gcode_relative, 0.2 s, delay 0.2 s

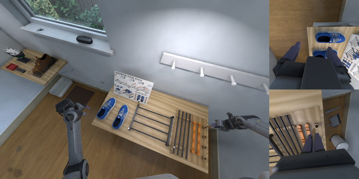R 210 -707 947, 0 0 -100, -45 -89 0, 13. L 420 379 1069, 0 0 -100, 78 -62 0, 94. Base. Camera 222 -7 1791, 45 -5 -89, -12 -99 0

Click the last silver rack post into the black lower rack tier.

T1 G91 G1 X19.6 Y43.7 Z0.5 A0.0 B0.0 C0.0 S0.0
